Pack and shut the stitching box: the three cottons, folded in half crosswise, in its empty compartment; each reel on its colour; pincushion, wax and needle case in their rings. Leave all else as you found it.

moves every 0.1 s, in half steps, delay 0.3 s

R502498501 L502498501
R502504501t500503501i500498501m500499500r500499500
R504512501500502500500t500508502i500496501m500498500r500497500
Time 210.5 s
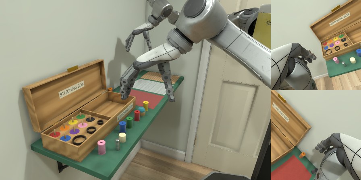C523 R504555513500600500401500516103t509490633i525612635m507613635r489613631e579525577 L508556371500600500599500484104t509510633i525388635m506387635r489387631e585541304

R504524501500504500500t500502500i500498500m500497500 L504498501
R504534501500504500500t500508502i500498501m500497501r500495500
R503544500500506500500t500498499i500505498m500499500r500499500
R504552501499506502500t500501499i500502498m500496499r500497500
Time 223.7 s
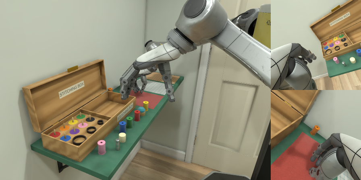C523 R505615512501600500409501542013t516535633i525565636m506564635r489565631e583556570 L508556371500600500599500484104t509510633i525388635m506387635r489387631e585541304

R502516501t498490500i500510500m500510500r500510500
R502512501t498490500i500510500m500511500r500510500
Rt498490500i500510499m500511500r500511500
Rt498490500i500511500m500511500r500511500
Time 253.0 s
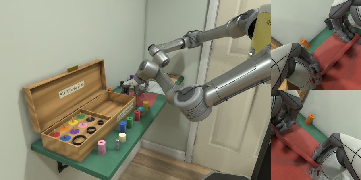C523 R509622530499600501404499528022t516534633i525573635m506572635r489574632e595550582 L494622498500600500583500444010t517460632i524435634m506432634r489436632e549577401

Li501497501m500499501
Rt498490501
Rt499492501i500499500r500499500 Lt499504501
Rt500500501i500496500m500496500r500495500 Lt499500501i500499501m500500501
Rt500502501i500495500m500495500r500494500 Lt500494499i500502500m500501500
Rt500503501i500494500m500495500r500494500 Lt501488496i499505499m500503499
Rt501504500i500494500m500495500r500494500 Lt501488496i499506498m500504499r500501500
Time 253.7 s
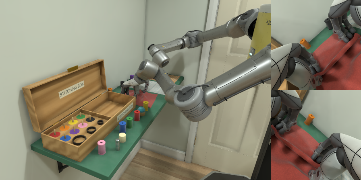C523 R508621530499600500404499528027t515530634i525573636m506574635r489573632e595550582 L494622498500600500583500444011t517461633i525435634m506433634r489436632e549577401

Rt501505500i500494500m500495500r500494500 Lt500493497
Rt501506500i500494500m500495500r500494500 Lt499496499m500502500
Rt500502500i500494500m500495500r500494500 Lt499496499i500506499
Ri500494500m500495500r500494500 Lt499496499r500501500
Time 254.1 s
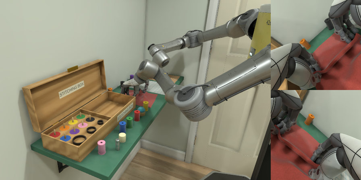C523 R509621530499600500404499528018t515532635i525565636m506567635r489565632e595550582 L494622498500600500583501444000t519451630i524436634m506436634r489437632e549577401

Rt500501499i500493499m500495500r500494499 Lt499496499m500502500
Ri500493499m500494500r500494499 Lt499495498i499507498m500502500r500502500
Ri500493498m500494499r500495500 Lt499495498m500502500
Rt501505499i499498499m500499499 Lt499494498i499508498m500502499
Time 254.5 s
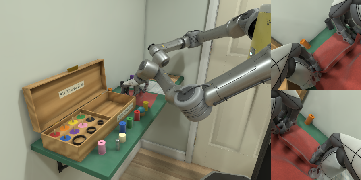C523 R509621530499600500404499528011t515532635i525559636m506561636r489557632e595550582 L494622498499600500583501444000t519451631i525436634m506437634r489438632e549577401

Rt501511497i498496498m500498498 Lt499494498
Rt502517496i498494498m500496498 Lt500494498r500501500
Rt502519494i498492497m500495498 Lt500494498m500502500
Rt501515495 Lt500494498
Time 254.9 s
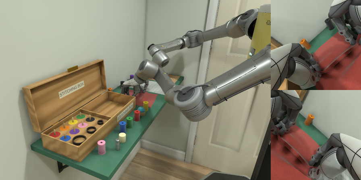C523 R508621530499600501404499528006t516534634i525553635m506558635r489552632e595550582 L494622498499600500583501444000t519451631i525436635m506438634r489439632e549577401

Rt501516495i498492497m499494498 Lt500493497
Rt501515495 Lt500493497i499508497m500503499r500501500
Rt501516495 Lt500493497
Rt501516495i498491496m500495498 Lt500493497
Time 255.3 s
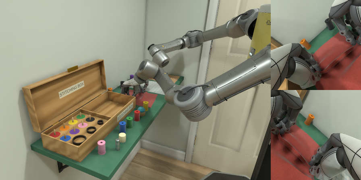C523 R508621530499600500404499528000t517539634i524552635m507558635r489551632e595550582 L494622498499600500583501444000t519451631i525436635m506438634r489440632e549577401

Rt501516494 Lt500493497
Rt501516494 Lt500493497
Rt501516495 Lt500493497
Rt501516495 Lt500493497
R503500500t501516495 L502502497t500493497
R503498500t501516494 L502500497t500493497
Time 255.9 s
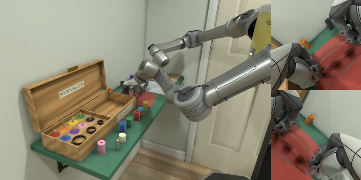C523 R509621530499600500404499528000t517540634i525552635m506555634r489551632e595550582 L494622498499600500583501444000t519450631i525436635m506439634r489441632e549577401

R501492498t501516495 L502492497t500494497
R501484498t501515495 L504484498t500493497
R501476498t501515495i497489496 L502478497t500493498
R501474498t501515495 L501476498t500493498
R501474498t501515494 L501474498t500493498i499508498
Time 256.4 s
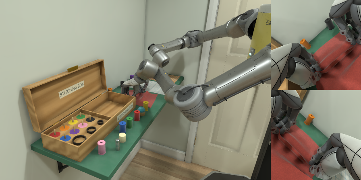C523 R509621530499600500404499528000t517541634i525553635m506554634r489551632e595549583 L494621498500600500583500444000t519451631i525437635m506440634r489441632e549576401

R502476497t502516494m500496499 L503474500t500493497i499509497
R502478497t502517494 L501478498t500493497r500501500
R501482498t502517494 L502482497t500492496m500502499
R501488498t502517494 L502488497t500492496i498509497
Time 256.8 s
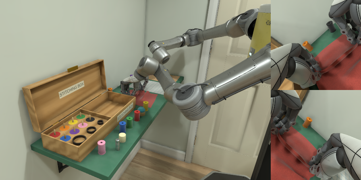C523 R509616530499600501404499528000t517540634i525552635m506553634r489551632e595546584 L494616498500600500583500444000t519451632i525437635m506440634r489441632e548575401

Rt502517494 Lt500492497
R501496498t502517494 Lt500492497
Rt502517494 L501498498t500492497
Rt502517494 Lt500492497
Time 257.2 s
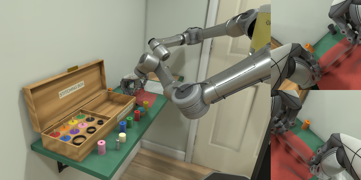C523 R509613530499600501404499528000t517540634i524552635m507553635r489551632e595545584 L494613498500600500583500444000t519451631i525437635m506440634r489442632e547574401

R502494497t502517494 L501492498t500492497
R501488498t502517494 L501486498t500492497
R498478499t502517494 L502478497t500492497
R498470499t502517494 L501472496t500492497
R500464500t502517494 L501464496t500492497
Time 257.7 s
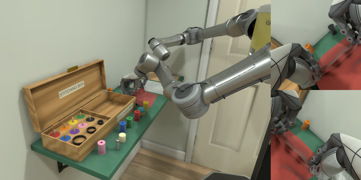C523 R509612530499600500404499528000t517540634i524552635m507553635r489551632e595544584 L494612498500600500583500444000t519451632i525437635m506440634r489442631e547573401

R500458500498500499500t502517494 L502458497t500492497
R498454499t502517494 L502454497t500492497
R500454497t502517494 L500454497502500501500t500492497e486478499
R500456497502500501500t502517494 L499456494t500492497e485478496
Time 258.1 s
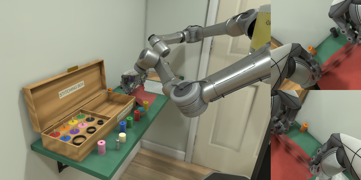C523 R508606530499600500404499528000t517540634i524552635m507553635r489551632e594541585 L494606498500600500583500444000t519451632i525437635m506440634r489442631e545571401

R498456496t502517494 L501456496502500501500t500492497e488482499
R499456494502500504500t502517494 L501454496503500502500t500492497e490484500
R499454494t502517494 L499454494502500504500t500492497e490484497
R499456494502500504500t502517494 L499454494502500504500t500492497e490484497
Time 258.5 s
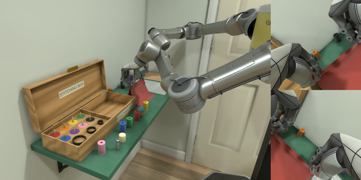C523 R508597530499600500404499528000t517540634i524552635m507553635r489551632e594536586 L494597497499600501583501444000t519451632i525437635m506440634r489442631e542567400

R499456494502500504500t502517494 L499454494502500504500t500492497e490484500
R499454494502500504500t502517494 L499454494502500504500t500492496e491482498
R499454494502500504500t502517494 L499456494502500504500t500492496e491482498
R499460494t502517494 L501460496503500502500t500492497
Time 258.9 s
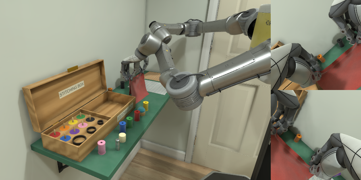C523 R507588530496600501404496528000t517540634i524552635m507553635r489551632e593532587 L493587497496600503583505444000t519451632i525437635m506440634r489442631e540564399

R501466496500500503500t502517494 L499466494503500502500t500491497m500502500
R501476496500500503500t502517494 L499474494t500491497
R502482497t502517494 L501482496t500491496r500501500
Rt502517494 L502490497t500491496i499510497m500503499
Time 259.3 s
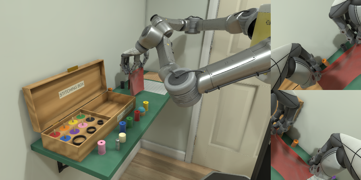C523 R506579529493600502404493528000t517540634i524552635m507553635r489551632e592528587 L492579496494600505583508444000t519451632i525437635m506440634r489442631e538561399

R501494498t502517494 Lt500491496
Rt502517494 Lt500491496
Rt502517494 Lt500490496
Rt502517494 Lt500490496
